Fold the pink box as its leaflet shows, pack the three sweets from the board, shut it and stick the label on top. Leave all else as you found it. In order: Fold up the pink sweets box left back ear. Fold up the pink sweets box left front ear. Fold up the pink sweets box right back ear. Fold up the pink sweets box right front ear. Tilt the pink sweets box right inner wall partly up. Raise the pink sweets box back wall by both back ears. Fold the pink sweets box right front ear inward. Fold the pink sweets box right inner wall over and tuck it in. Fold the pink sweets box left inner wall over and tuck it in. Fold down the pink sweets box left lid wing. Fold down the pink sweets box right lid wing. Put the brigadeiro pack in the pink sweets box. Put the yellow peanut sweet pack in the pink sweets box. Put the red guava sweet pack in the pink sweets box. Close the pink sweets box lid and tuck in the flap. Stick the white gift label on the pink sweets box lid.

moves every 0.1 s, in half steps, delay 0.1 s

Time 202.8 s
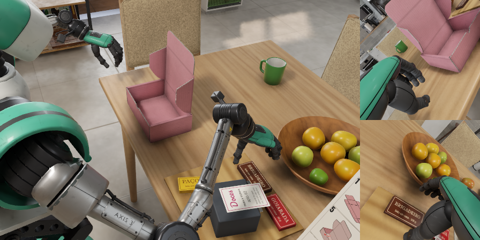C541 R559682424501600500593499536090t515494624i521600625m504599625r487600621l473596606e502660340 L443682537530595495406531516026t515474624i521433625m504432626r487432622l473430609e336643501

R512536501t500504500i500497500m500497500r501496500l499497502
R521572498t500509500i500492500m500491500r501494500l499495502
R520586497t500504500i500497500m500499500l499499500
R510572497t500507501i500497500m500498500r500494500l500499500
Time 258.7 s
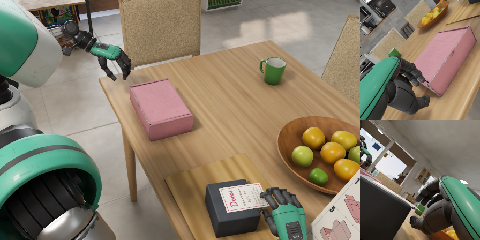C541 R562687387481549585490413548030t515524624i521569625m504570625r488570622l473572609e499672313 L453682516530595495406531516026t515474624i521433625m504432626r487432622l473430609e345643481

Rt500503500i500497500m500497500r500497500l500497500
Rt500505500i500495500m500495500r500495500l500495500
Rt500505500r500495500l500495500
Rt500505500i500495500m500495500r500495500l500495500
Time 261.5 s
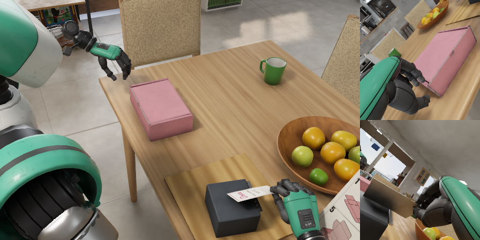C541 R568674388481549585490413548000t516542623i521553625m504553624r488549622l472550609e504667314 L453682516530595495406531516026t515474624i521433625m504432626r487432622l473430609e346643481

R518454503
hold
R500498500t500508497
hold
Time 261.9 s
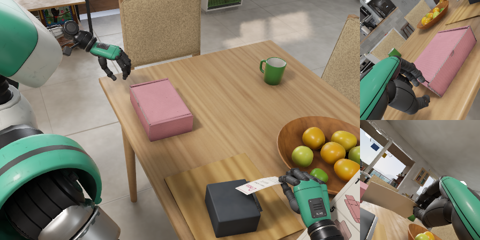C541 R570669389481549585490413548000t516542623i521553625m504553624r488549622l472550609e506665315 L453682516530595495406531516026t515474624i521433625m504432626r487432622l473430609e346643481

R497498505 L500498500t500498500i500502500m500502500r500502500l500502500
R475492536500498500500 L503490502500506503500t500495499i500503499m500502499
R450484567498498499500e480520493 L508480506502514504500t500498500i500502500m500502500
R436482587497496498500e477522494 L510476510502518504500t500495499i500503500m500502500
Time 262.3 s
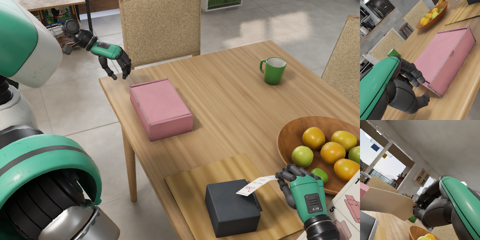C541 R565667395481549585489413548000t516542623i521553625m504553624r488549622l472550609e504667314 L453680517529596494407529520021t515471624i521435625m504434625r487434622l473432609e348643482

R435484589e483520500 L511480508501518506500t500501500i500500501m500501500
R434488590497496500500 L510484507503516507500
R435490589497496500500 L513484506503516507500i500499500m500499500
R436492590 L513486506501518506500t500501501
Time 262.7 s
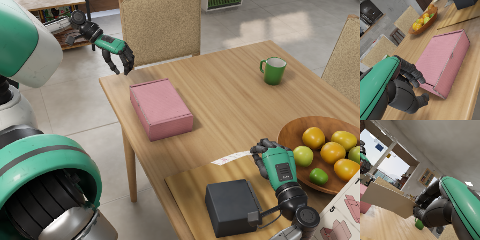C541 R552664413479552583487414550000t516542623i521553625m504553624r488549622l472550609e501671316 L455676518524597492409525532021t515471624i521435626m504435625r487434622l473432609e355645485

R435496591498498499500 L514488508502518504500
R437496593498496499500e498510530 L514492508502516504500
R437496593498496499500 L515496506503516507500
R437498593498496499500t499508497 L520498502505512511500
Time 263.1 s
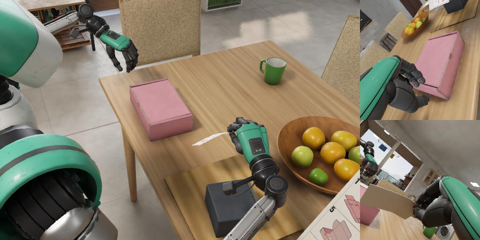C541 R541664430477553582486415551000t516542623i521553625m504553624r488549622l472550609e500673321 L458675520521597490412523541022t515472625i521435625m504434625r487434622l473432609e362647487

R440498592498496499500 L525500496506506512500
R441498593496496499500 L534502487508502513500
R440498595e505500552 L541504480508500516500
R441498593498498499500e505498555 L545506475508500516500
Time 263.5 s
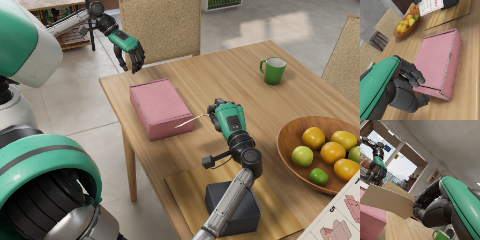C541 R528664448475555580484416552000t515542623i521553625m504553624r488549622l472550609e500675331 L463675518511599494412513546021t515471625i521435625m504434625r487434622l473432609e371648489

R442500592498498499500 L542508476508500513500
R446500587497498498500 L527506482506500509500
R448500583
R452502579498500499500
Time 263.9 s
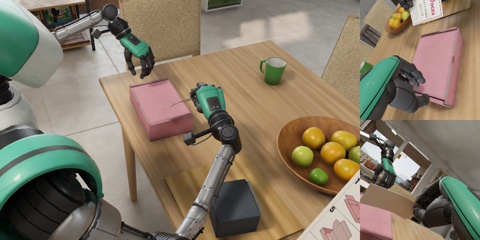C541 R515663469474556578482417553000t515542623i521553625m504553624r488549622l472550609e500674345 L470677515502600499412503547021t515471625i521435625m504434625r487434622l473432609e379648490

R452506579498500499500
R453508580498500499500
R455512578497500500500e489486561
R462526564496498499500
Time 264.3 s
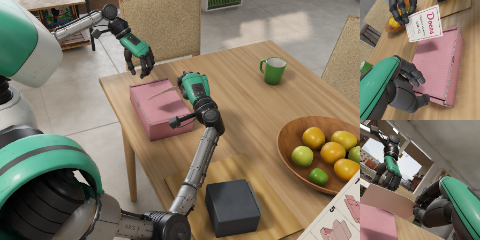C541 R506665485473557577482418554000t515542623i521553625m504553624r488549622l472550609e497673358 L470677515503600499412503547021t515471625i521435625m504434625r487434622l473432609e379648490

R472542546
R485554524
R494552508
R502546497
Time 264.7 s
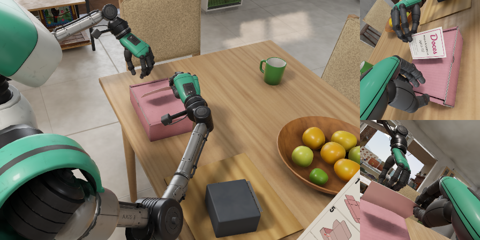C541 R502675491473558576481419555000t515542623i521553625m504553624r488549622l472550609e493673364 L470677515503600498412503547021t515471625i521435625m504434625r487434622l473432609e379648490

R503542492
R505534486
R506528482
R506516485
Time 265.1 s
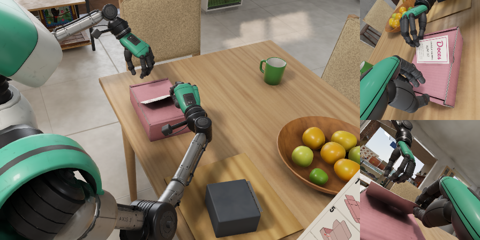C541 R503682489473558577481419555000t515542623i521553625m504553624r488549622l472550609e490676363 L470677515503600498412503547021t515471625i521435625m504434625r487434622l473432609e379648490

R502506494t498507498i499490496m501496498
hold
hold
R503498507 L520502465
